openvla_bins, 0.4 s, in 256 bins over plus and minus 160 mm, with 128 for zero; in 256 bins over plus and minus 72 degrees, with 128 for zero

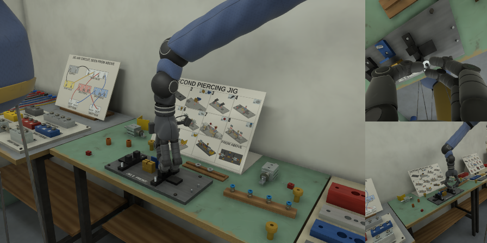R -54 143 942, -1 94 35, 37 33 -87, 5, tips 0 -16 159, 15 15 160, -15 8 159. Base. Camera 521, 2 -94 -34

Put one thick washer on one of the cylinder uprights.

107 145 127 129 116 123 0 128 128 128 128 128 128 128 128 128 128 128 128
